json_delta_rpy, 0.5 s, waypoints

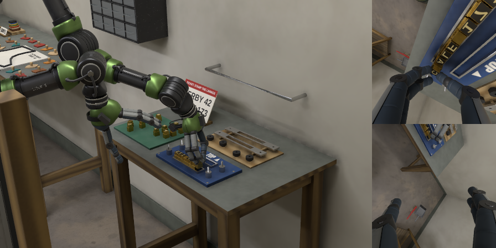R 361 -231 229, 67 -2 -74, 74 -2 67, 126, tips 0 -75 146, 12 74 147, -12 74 147. L 560 -36 53, 14 -35 -93, 58 79 -21, 6, tips 0 13 145, 12 -13 146, -12 -8 145. Base. Camera 348 -1615 888, 10 91 -41, 99 -13 -4

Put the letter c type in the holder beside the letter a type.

{"right": {"position": {"x": -0.1, "y": 0.1, "z": 0.1}, "index": {"index_x": 0.0, "index_y": -0.1, "index_z": 0.0}, "middle": {"middle_x": 0.0, "middle_y": -0.1, "middle_z": 0.0}}, "left": {"position": {"x": -1.2, "y": 1.9, "z": -10.0}, "grip": 0.00, "thumb": {"thumb_x": 0.0, "thumb_y": -4.2, "thumb_z": -1.9}, "index": {"index_x": 0.0, "index_y": 6.0, "index_z": -1.8}, "middle": {"middle_x": 0.0, "middle_y": 0.3, "middle_z": -0.1}}, "base": {"forward": 0.0, "left": -0.1, "turn_left": 0.0}}
